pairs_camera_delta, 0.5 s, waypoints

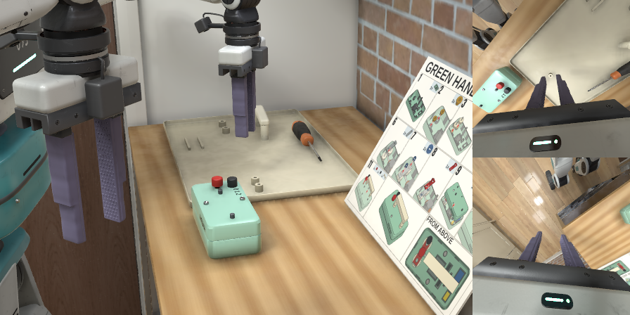R -151 66 788, 3 93 35, 57 -31 76, 49. L 18 -57 1424, 4 94 35, 37 -34 86, 27. Base. Camera 574, -3 -93 -36

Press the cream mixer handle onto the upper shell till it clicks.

R: position x=+0 y=+0 z=+0 rotation rx=-0.1 ry=+0.0 rz=+0.0 | L: position x=+20 y=-49 z=+126 rotation rx=+1.6 ry=+28.4 rz=+10.8 grip=+2 | base forward=+0 left=+0 turn_left=+0.0
